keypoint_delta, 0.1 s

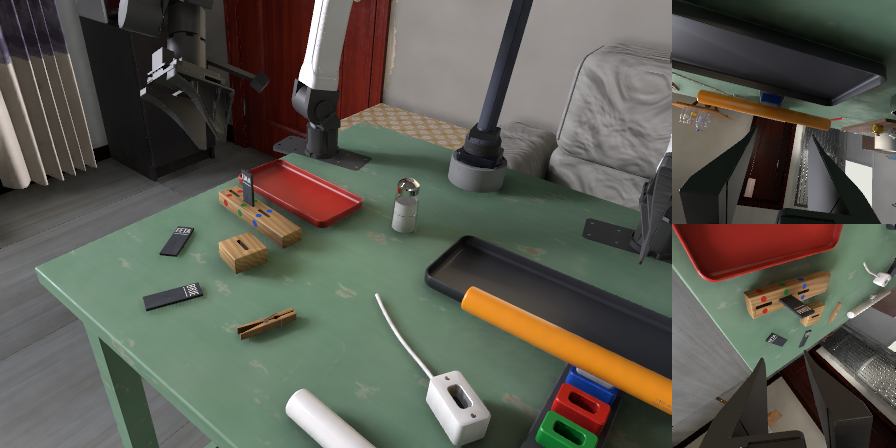R -180 316 716, 8 74 -67, 73 -50 -47, 48. L 388 322 431, -49 60 -63, 80 3 -60, 64. Camera 429, 2 55 84, 100 -4 0

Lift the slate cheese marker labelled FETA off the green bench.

R489501465491506512506523522 L475479493477505511493509529
